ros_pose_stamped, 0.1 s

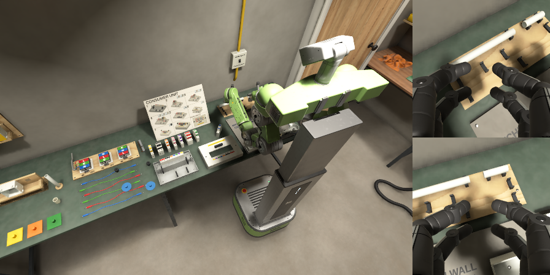R 526 -32 992, 60 -12 -79, -21 -98 0, 26, tips 18 -21 147, 18 21 146, -18 21 146, -18 -21 147. L 562 135 992, 53 -31 -79, -50 -87 0, 26, tips 19 21 146, 18 -21 146, -18 -21 146, -18 21 147. Base. Camera -515 715 2161, 56 -20 -80, -34 -94 -1
right_pose: {position: {x: 0.5264, y: -0.0324, z: 0.9919}, orientation: {x: 0.941, y: -0.099, z: 0.321, w: 0.031}}
right_gripper: {position: 0.0259}
right_thumb: {thumb_x: 0.0185, thumb_y: -0.0209, thumb_z: 0.1467}
right_index: {index_x: 0.0184, index_y: 0.0210, index_z: 0.1464}
right_middle: {middle_x: -0.0184, middle_y: 0.0209, middle_z: 0.1465}
right_ring: {ring_x: -0.0184, ring_y: -0.0208, ring_z: 0.1469}
left_pose: {position: {x: 0.5616, y: 0.1347, z: 0.9924}, orientation: {x: 0.913, y: -0.244, z: 0.315, w: 0.085}}
left_gripper: {position: 0.0260}
left_thumb: {thumb_x: 0.0186, thumb_y: 0.0210, thumb_z: 0.1464}
left_index: {index_x: 0.0184, index_y: -0.0210, index_z: 0.1463}
left_middle: {middle_x: -0.0184, middle_y: -0.0208, middle_z: 0.1465}
left_ring: {ring_x: -0.0184, ring_y: 0.0207, ring_z: 0.1465}
base: {forward: 0.0000, left: 0.0000, turn_left: 0.000}

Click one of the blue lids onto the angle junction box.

right_pose: {position: {x: 0.5263, y: -0.0321, z: 0.9919}, orientation: {x: 0.941, y: -0.099, z: 0.321, w: 0.032}}
right_gripper: {position: 0.0261}
right_thumb: {thumb_x: 0.0185, thumb_y: -0.0206, thumb_z: 0.1467}
right_index: {index_x: 0.0184, index_y: 0.0203, index_z: 0.1467}
right_middle: {middle_x: -0.0184, middle_y: 0.0203, middle_z: 0.1463}
right_ring: {ring_x: -0.0184, ring_y: -0.0208, ring_z: 0.1472}
left_pose: {position: {x: 0.5615, y: 0.1350, z: 0.9923}, orientation: {x: 0.913, y: -0.244, z: 0.315, w: 0.086}}
left_thumb: {thumb_x: 0.0186, thumb_y: 0.0202, thumb_z: 0.1463}
left_index: {index_x: 0.0184, index_y: -0.0202, index_z: 0.1462}
left_middle: {middle_x: -0.0184, middle_y: -0.0202, middle_z: 0.1464}
left_ring: {ring_x: -0.0184, ring_y: 0.0200, ring_z: 0.1464}
base: {forward: -0.0119, left: 0.0281, turn_left: 0.002}
